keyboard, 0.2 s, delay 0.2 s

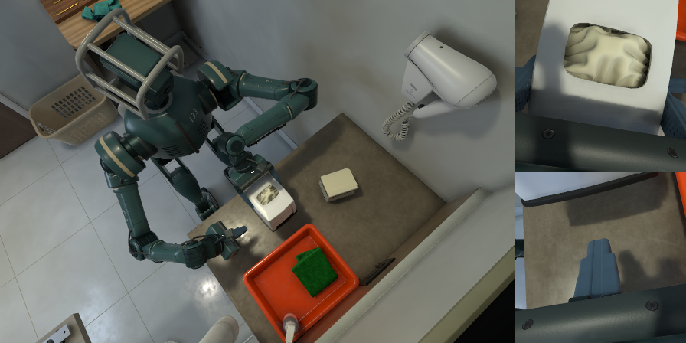R -149 930 158, 53 73 44, 64 -1 -76, 0. L -68 848 262, 38 80 -46, -77 0 -64, 105. Base. Camera 1047, -10 92 37, 99 11 0

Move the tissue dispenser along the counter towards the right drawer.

L> a2 f32 x15
